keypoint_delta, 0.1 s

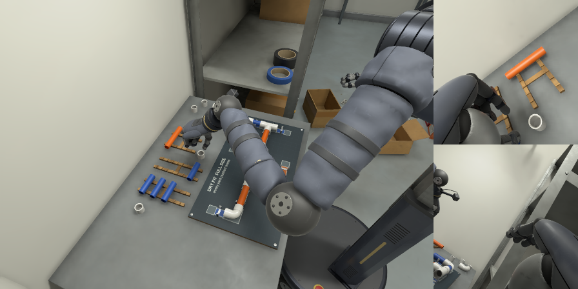R 466 548 736, -86 50 11, -50 -86 6, 96, tips 15 -12 123, 21 106 124, 4 106 125, -13 107 122, -28 104 102. L -69 613 568, 0 100 1, 93 0 -36, 14, tips 15 -26 124, 15 -68 126, 6 -44 74, -10 -40 67, -21 -40 59. Camera 700, -1 73 68, 100 1 0

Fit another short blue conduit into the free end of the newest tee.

R500500500500500500500500500t500500500i500500500m500500500r500500500l500500500 L459500464494500500502500497t500500500i500501499m500500500r500500500l500500499
